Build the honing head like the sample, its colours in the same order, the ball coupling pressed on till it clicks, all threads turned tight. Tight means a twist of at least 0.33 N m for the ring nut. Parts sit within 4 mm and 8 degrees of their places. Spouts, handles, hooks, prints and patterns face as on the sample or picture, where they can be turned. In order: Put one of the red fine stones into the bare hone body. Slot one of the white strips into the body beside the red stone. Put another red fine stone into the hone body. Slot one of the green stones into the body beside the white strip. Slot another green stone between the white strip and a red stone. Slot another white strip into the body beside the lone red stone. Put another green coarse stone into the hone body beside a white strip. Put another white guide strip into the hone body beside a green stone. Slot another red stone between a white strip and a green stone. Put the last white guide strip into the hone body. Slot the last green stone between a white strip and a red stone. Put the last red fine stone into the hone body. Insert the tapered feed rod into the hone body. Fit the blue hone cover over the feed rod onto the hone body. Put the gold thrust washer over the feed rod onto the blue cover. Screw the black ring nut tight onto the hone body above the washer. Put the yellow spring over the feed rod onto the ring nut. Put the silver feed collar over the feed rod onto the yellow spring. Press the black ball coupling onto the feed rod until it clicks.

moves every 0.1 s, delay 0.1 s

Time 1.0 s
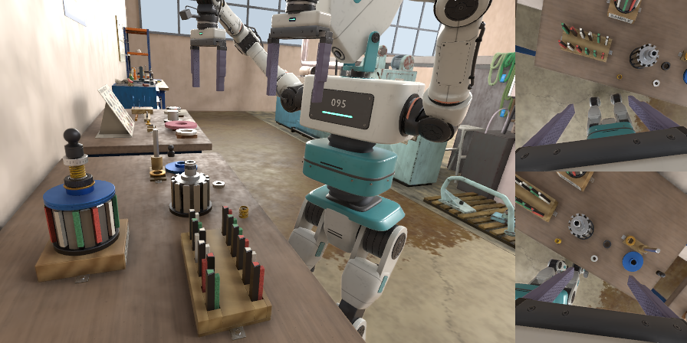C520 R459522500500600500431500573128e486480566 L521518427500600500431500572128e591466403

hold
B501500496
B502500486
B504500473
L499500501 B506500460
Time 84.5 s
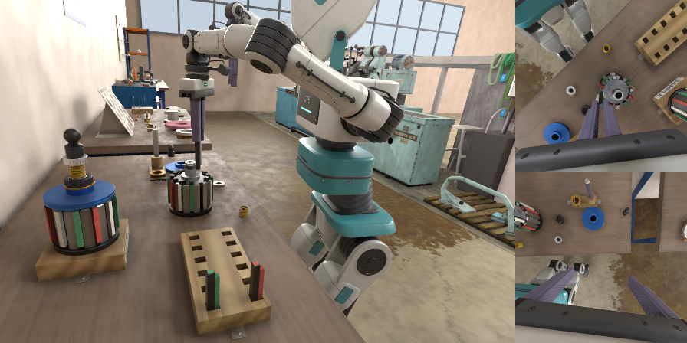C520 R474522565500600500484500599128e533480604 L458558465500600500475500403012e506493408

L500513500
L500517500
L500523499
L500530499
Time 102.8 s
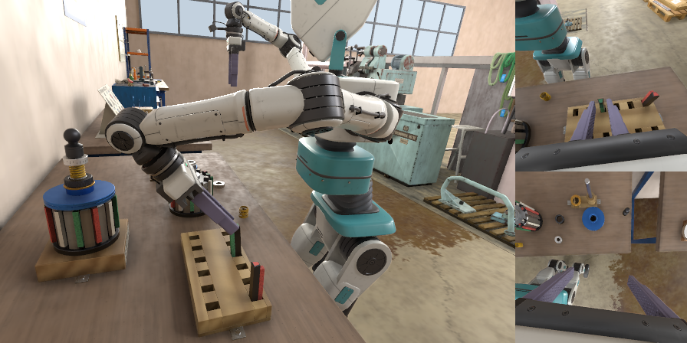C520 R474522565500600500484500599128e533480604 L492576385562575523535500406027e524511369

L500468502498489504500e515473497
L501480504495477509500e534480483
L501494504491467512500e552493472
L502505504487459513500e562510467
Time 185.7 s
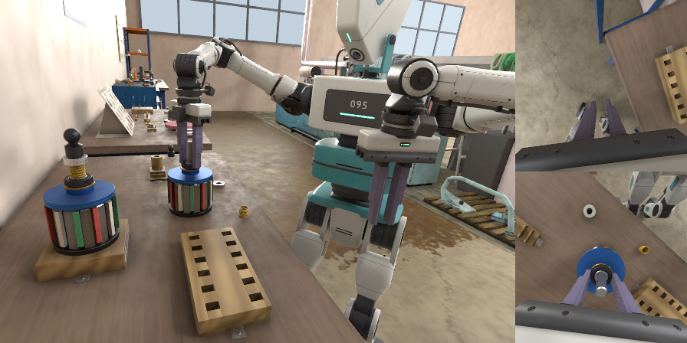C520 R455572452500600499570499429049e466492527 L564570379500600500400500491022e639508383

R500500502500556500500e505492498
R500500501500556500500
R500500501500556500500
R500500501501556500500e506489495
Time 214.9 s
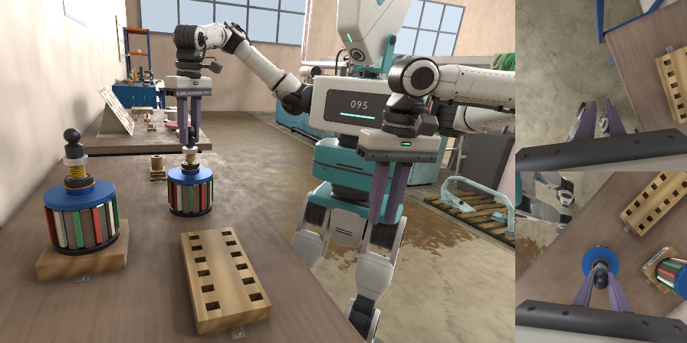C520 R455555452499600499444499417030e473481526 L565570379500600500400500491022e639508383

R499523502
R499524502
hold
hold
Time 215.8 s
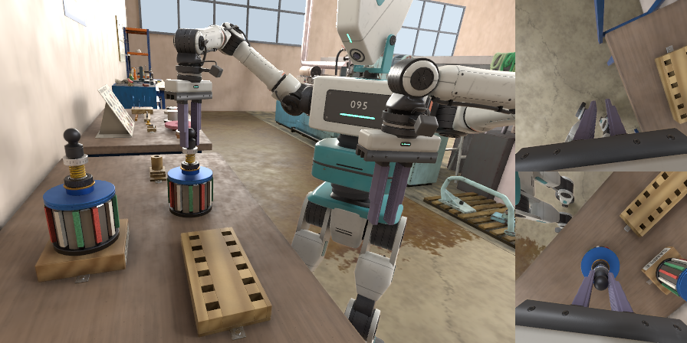C520 R455558452499600499444499417030e472482526 L565570379500600500400500491022e639508383

R501501501
R501501501501500500500
hold
hold
hold
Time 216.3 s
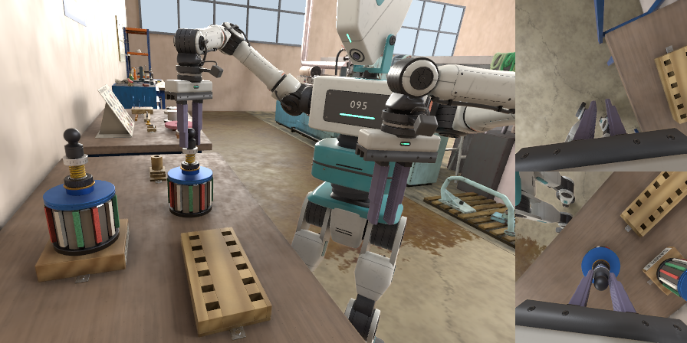C520 R455558453499600500444499417042e473482525 L564570379500600500400500491022e639508383

R500499500
R500495500
R500489499
R500479499
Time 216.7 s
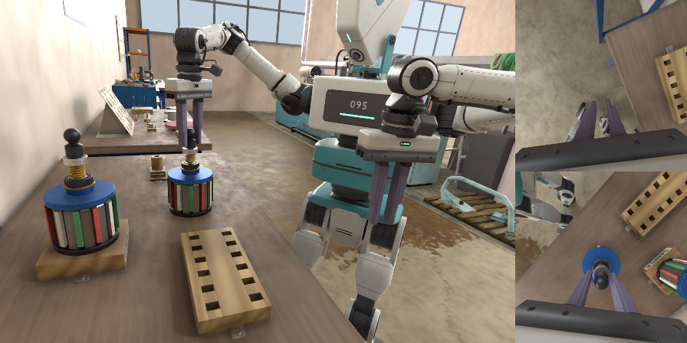C520 R455556453499600500444500417042e473481525 L564570379500600500400500491022e639508383

R500471500
R499472501
R499477501
R499485500
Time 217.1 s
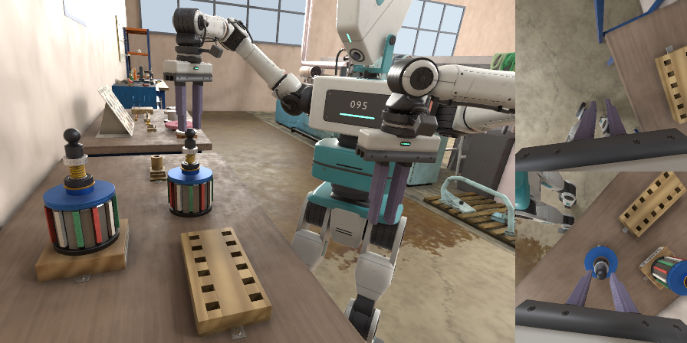C520 R455545453499600500444500417042e475478525 L564570379500600500400500491022e639508383

R499492500
R499497500
hold
hold
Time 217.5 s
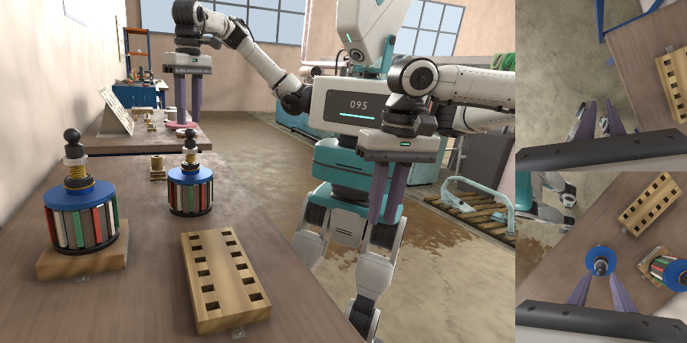C520 R455541453499600500444500417042e476477525 L564570379500600500400500491022e639508383

R500501500500500499460
R500501500500500499460
R500500500500500500460
hold
R500500500500500500477
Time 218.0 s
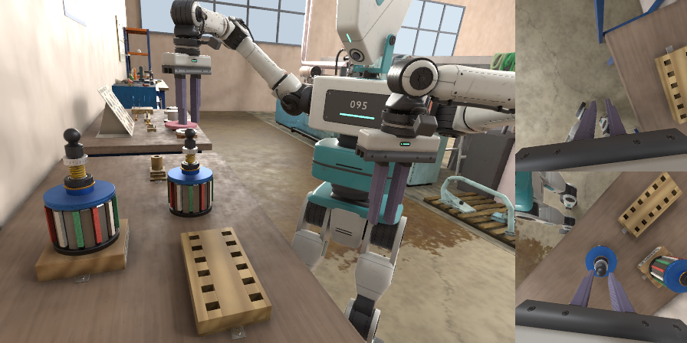C520 R455542453500600500444500417023e476477525 L564570379500600500400500491022e639508383

hold
R500501500
R500504500
R500508500
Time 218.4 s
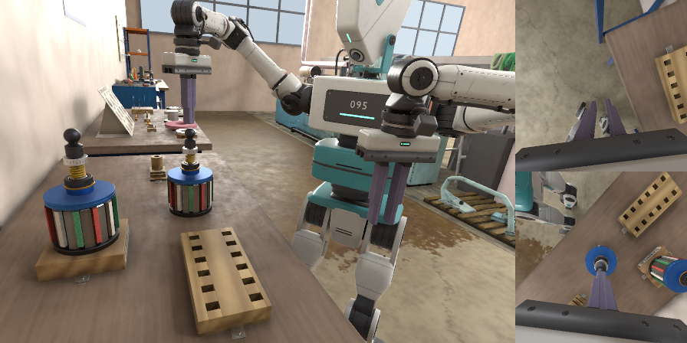C520 R455542453500600500444500417000e476477525 L564570379500600500400500491022e639508383

R500511500e495505502
R500512500
R500512500
R500516501
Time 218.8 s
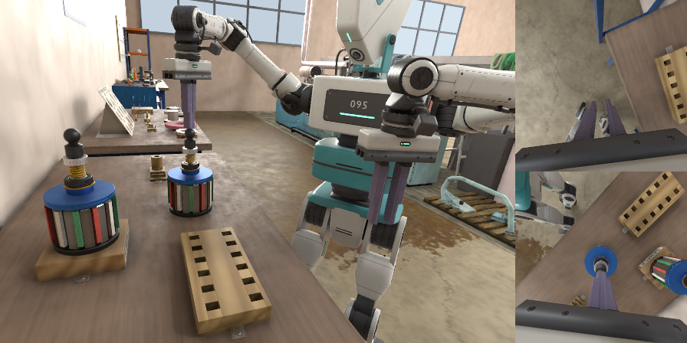C520 R455545453500600499445500417000e475478525 L564570379500600500400500491022e639508383

R499519501
R499522501
R499523501
R499522501
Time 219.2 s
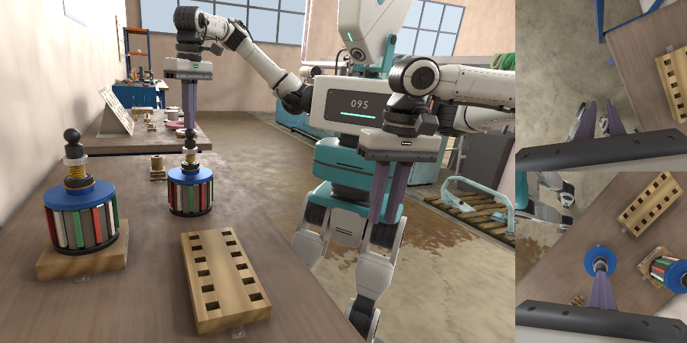C520 R455545453499600498445498417000e475478526 L565570379500600500400500491022e639508383

R499517501
R499512501
R499508501
R499505501
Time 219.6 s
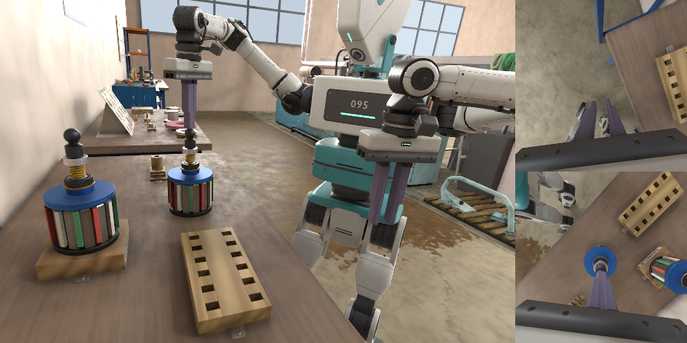C520 R455545453499600499445499417000e475478525 L565570379500600500400500491022e639508383

R499504501
hold
hold
R500499501
R501493501
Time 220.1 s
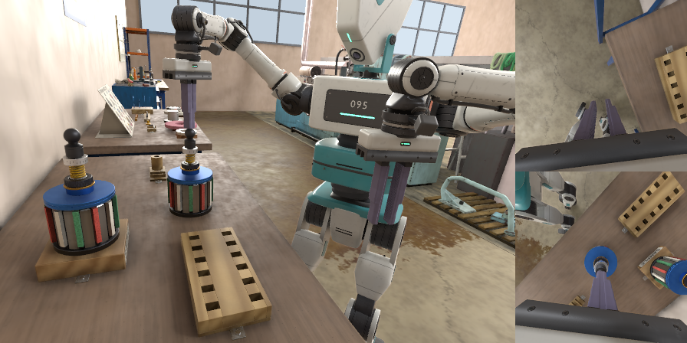C520 R455545453500600500445500417000e475478525 L565570379500600500400500491022e639508383

R504486503
R510482507500500500540
R518486515500500500540
R523492521500500500540e502501525
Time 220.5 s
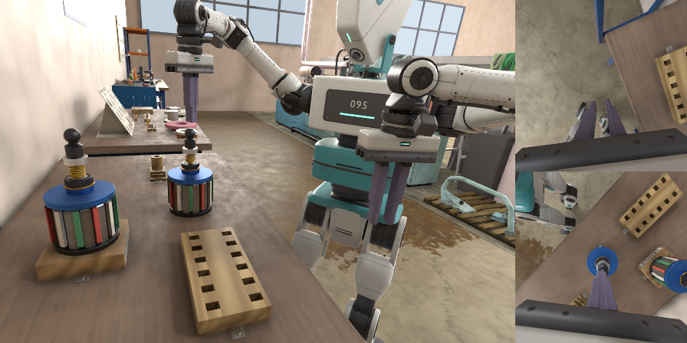C520 R457540454500600500444500417000e477476527 L564570379500600500400500491022e639508383

R522496521500500500540e501504524
R519497517500500500540
R513498510501500500530
R507499505
